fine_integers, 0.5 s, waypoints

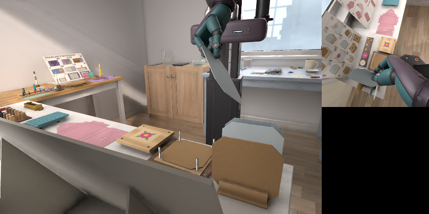R 484 81 292, 60 40 -69, -7 -83 -55, 0, tips 15 42 125, 16 53 126, 6 44 65, -10 42 58, -21 41 52. Base. Camera 974 199 331, -83 -46 -31, -46 88 -6
48354,8116,29248,-24699,3369,-7970,0,1478,4187,12452,1631,5321,12585,646,4440,6483,-976,4171,5795,-2130,4142,5247,0,0,0

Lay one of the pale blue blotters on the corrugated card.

45584,3729,20767,-18345,14266,-9324,0,1589,5003,12149,1737,4470,12295,647,4448,6483,-997,4120,5798,-2034,4058,5324,-1,21,0
